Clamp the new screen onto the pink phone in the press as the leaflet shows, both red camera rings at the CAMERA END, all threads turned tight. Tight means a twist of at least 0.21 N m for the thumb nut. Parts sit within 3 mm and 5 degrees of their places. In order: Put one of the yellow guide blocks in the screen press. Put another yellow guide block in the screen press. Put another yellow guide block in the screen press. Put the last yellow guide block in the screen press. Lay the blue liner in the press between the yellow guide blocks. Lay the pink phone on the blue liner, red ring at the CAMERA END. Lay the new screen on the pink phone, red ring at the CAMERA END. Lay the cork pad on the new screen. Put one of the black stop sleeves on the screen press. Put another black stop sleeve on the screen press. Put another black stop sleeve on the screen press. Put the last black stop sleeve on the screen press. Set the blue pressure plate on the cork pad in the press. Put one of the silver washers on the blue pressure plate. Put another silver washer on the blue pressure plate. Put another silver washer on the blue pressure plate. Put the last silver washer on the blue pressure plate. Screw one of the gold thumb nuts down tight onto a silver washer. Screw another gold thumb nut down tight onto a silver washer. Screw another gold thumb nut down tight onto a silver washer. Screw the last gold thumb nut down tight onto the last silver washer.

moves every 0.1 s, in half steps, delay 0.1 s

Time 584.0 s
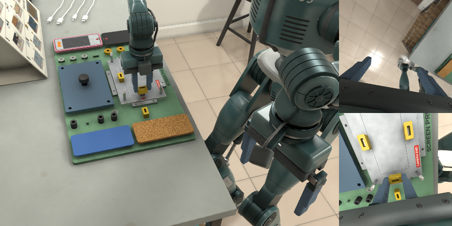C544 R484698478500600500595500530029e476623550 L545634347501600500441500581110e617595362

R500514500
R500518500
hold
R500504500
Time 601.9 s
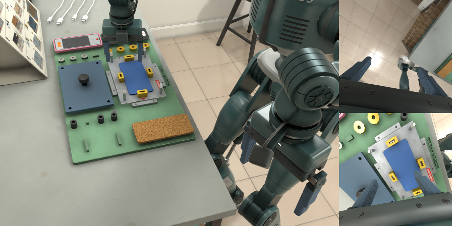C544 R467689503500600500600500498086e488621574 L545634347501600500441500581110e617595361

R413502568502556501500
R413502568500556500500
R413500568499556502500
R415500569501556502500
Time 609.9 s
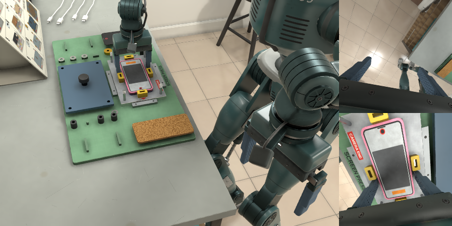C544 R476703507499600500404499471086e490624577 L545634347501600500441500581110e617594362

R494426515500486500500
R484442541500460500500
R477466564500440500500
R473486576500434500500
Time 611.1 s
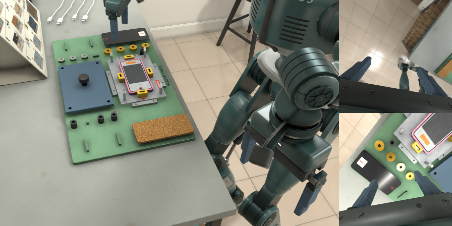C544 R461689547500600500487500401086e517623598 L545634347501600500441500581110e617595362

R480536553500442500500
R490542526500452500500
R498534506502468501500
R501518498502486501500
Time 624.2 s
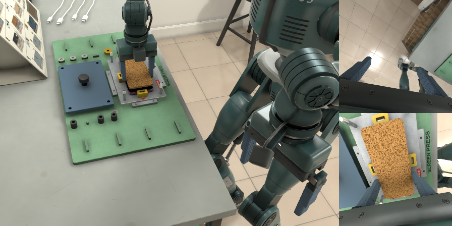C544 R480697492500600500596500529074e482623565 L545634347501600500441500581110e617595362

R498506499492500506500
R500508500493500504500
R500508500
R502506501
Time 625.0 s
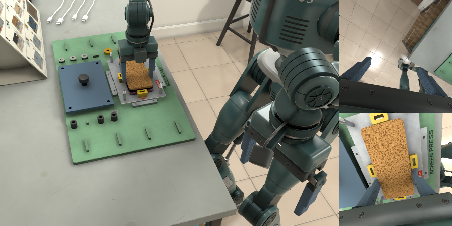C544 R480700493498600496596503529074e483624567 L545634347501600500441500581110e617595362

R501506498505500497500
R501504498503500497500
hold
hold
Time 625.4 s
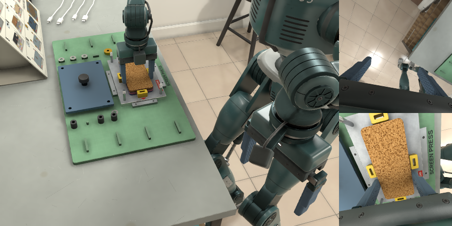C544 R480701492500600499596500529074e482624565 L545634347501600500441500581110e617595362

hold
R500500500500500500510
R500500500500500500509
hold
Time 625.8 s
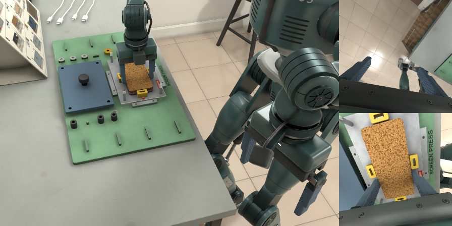C544 R480701492500600499596500529083e482624565 L545634347501600500441500581110e617595362

hold
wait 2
R500482500
R498454499
R487440481
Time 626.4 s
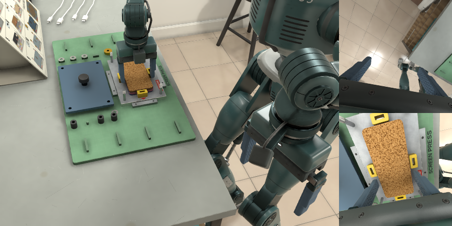C544 R480698492500600499596500529083e482624565 L545634347501600500441500581110e617595362

R468448447
R452468417502500501500
R444486402e463490401
R442496399e468490397
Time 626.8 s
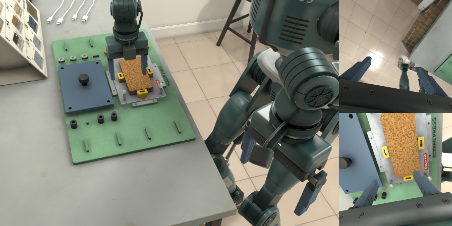C544 R473689480500600500596500529083e478621557 L545634347501600500441500581110e617595362

R440500399
R442510401
R443522404499500502500
R457538427
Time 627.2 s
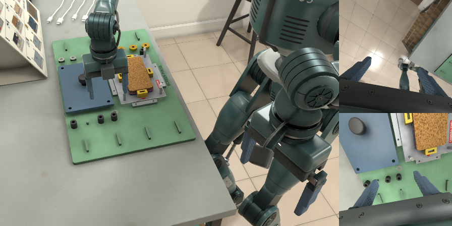C544 R461690459501600500596499529083e473621535 L545634347501600500441500581110e617595362

R479552465
R493548494
R499528504
R499508502
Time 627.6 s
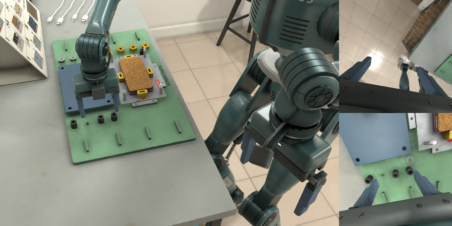C544 R457699452500600500596500529083e473626523 L545634347501600500441500581110e617595362

hold
hold
R500502500500500500460
R500504500500500500460
R500506500500500500460
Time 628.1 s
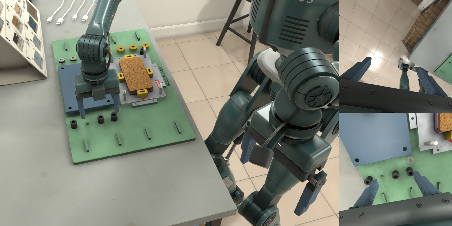C544 R457699452500600500596500529082e473626524 L545634347501600500441500581110e617595362

R499506502500500500460
R499506502500500500465
R500506500
R500504500
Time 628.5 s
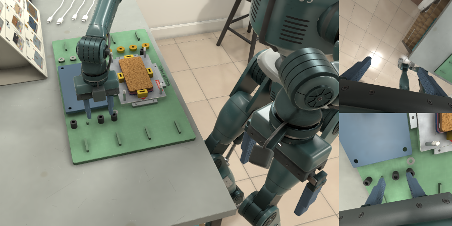C544 R457700453500600500596500529045e473627524 L545634347501600500441500581110e617595362

R500504500
R500504500
R500506500
R500516500
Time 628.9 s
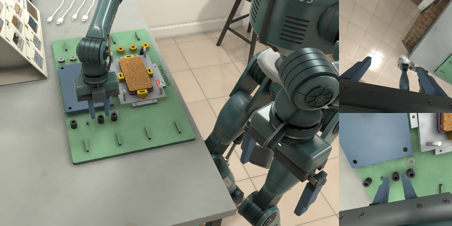C544 R456701453500600500596500529028e473627523 L545634347501600500441500581110e617595362

R500524500
R502520501
hold
R500500500
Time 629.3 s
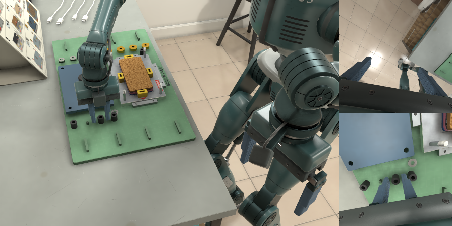C544 R457705453500600500596500529028e473629523 L545634347501600500441500581110e617595362

hold
R498500499500500500472
hold
hold
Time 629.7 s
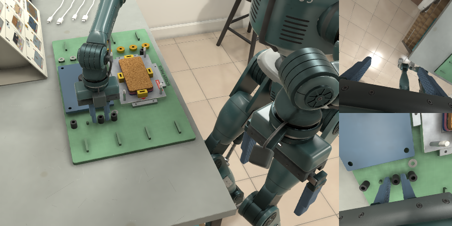C544 R456705453500600500596500529018e473629523 L545634347501600500441500581110e617595362

hold
hold
hold
R502480501
R500458500
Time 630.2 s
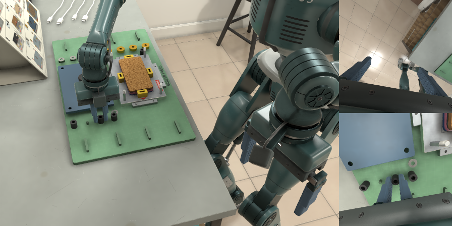C544 R457705453500600500596500529017e473629523 L545634347501600500441500581110e617595362

R500434500
R505424504
R533434522
R564454544e500468554 Le498500499
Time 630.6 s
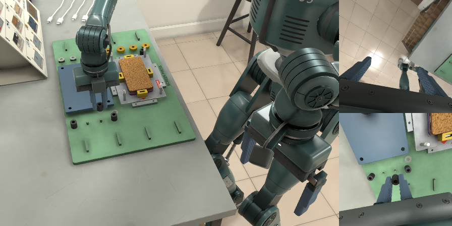C544 R457691453500600499596501529017e473624525 L545634347501600500441500581110e617595362

R583476558
R592490563
R596500564
R593502565
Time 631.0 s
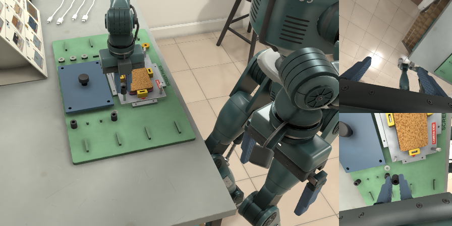C544 R475686465499600499596501529017e473619538 L545634347501600500441500581110e617595361

R593504565
R588508562
R571516548e508506528
R550522534e506506516
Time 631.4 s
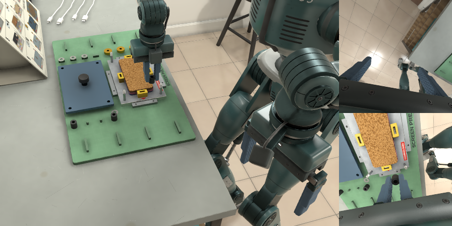C544 R495688479499600499596501529017e476620551 L545634347501600500441500581110e617594361

R526516518e502504507
R509506505
hold
hold
R500506500
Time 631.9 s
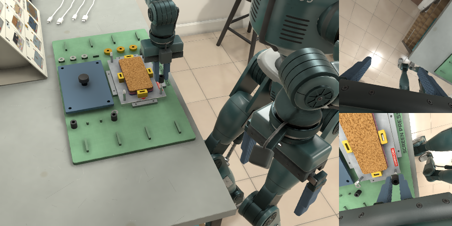C544 R498690481499600500596501529017e476621551 L545634347501600500441500581110e617595361

R500512500
R500514500
R500514500
R500522500
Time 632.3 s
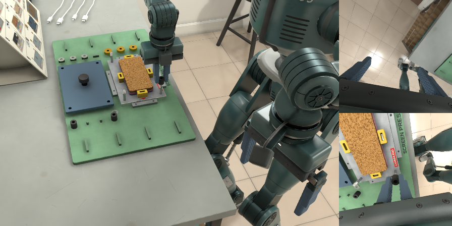C544 R498692481499600500596501529017e476622551 L545634347501600500441500581110e617594361

R500530500
R500532500
R500532500
R500528500
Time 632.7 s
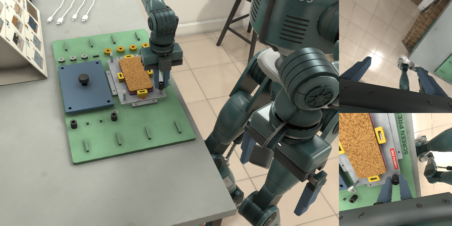C544 R498698481500600500596501529017e476625550 L545634347501600500441500581110e617594361

R500522500
R500512500
hold
hold
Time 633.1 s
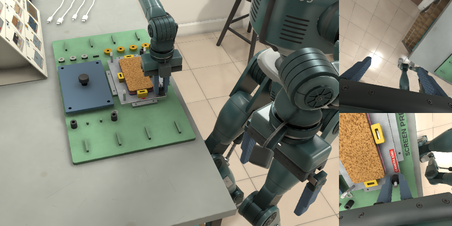C544 R498702481499600500596501529017e476626550 L545634347501600500441500581110e617594361

hold
R500500500500500500511
hold
hold
hold
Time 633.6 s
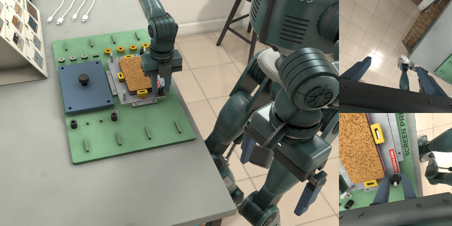C544 R498702481499600500596501529028e476626550 L545634347501600500441500581110e617594361

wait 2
R500482500
R500446500
R483430487
R455444463e493470481
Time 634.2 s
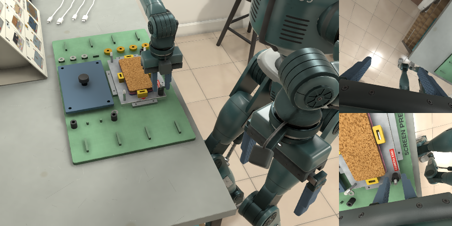C544 R498697481499600499596501529028e476625551 L545634347501600500441500581110e617595361

R431468444e489476461 Le500500500
R419486436
R417496436
R416500433
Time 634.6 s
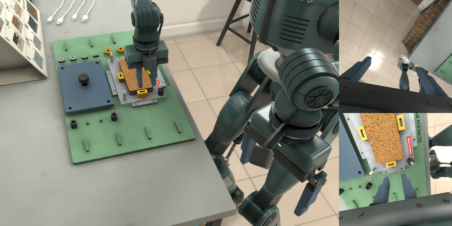C544 R486689471500600500596500529028e474620544 L545634347501600500441500581110e617595361

R419510436
R424526440
R444540456
R473552479
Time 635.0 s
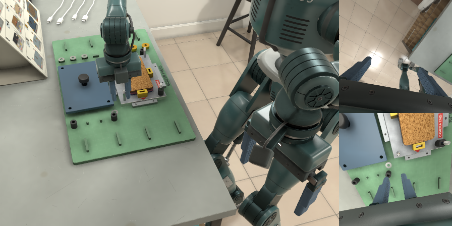C544 R469691458500600500596500529028e473622532 L545634347501600500441500581110e617594361

R492544498
hold
R500506500
hold
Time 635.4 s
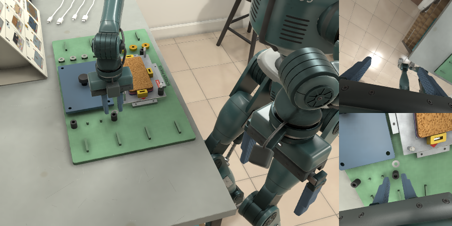C544 R465699455500600500596500529028e473626528 L545634347501600500441500581110e617594361

hold
R500508500
R500520500
R500528500e500508492
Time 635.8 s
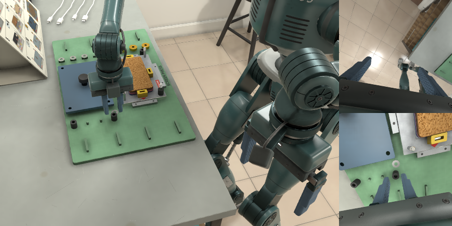C544 R465700455500600500596500529028e473627528 L545634347501600500441500581110e617594361

R500530500e500508492
R500520500e501506498
Re500500500
hold
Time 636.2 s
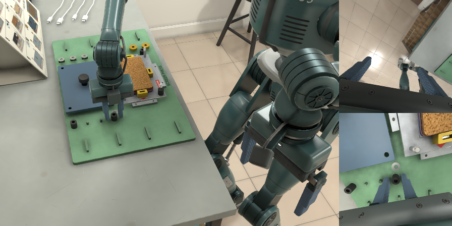C544 R466705455500600500596500529028e473628527 L545634347501600500441500581110e617595361

hold
R500500500500500500472
hold
hold
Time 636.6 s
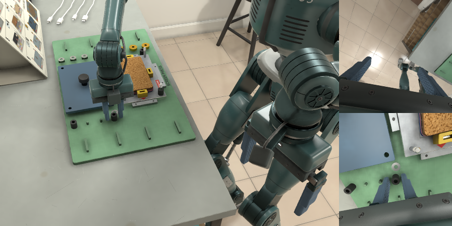C544 R466705455500600500596500529022e473627527 L545634347501600500441500581110e617595361

hold
hold
hold
R500480500
R500458500
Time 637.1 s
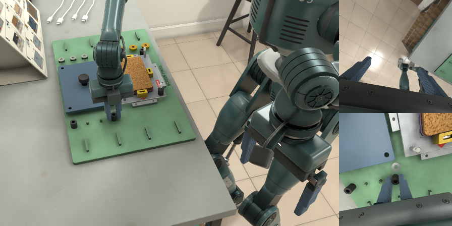C544 R466705455500600500596500529017e473627527 L545634347501600500441500581110e617595361

R500434500
R504424507
R517434542
R528458579
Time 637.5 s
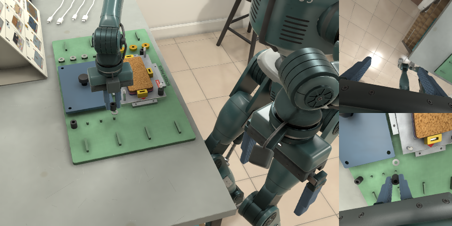C544 R466691457500600499596501529017e473621533 L545634347501600500441500581110e617595361

R529490586
R522514567
R514518538
hold
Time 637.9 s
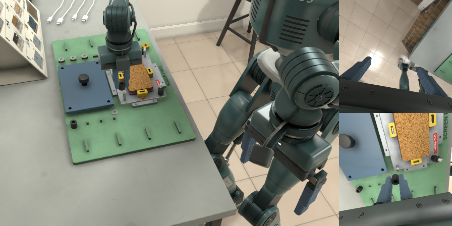C544 R471689471499600499596501529017e475620545 L545634347501600500441500581110e617595361

hold
R500502500
hold
hold
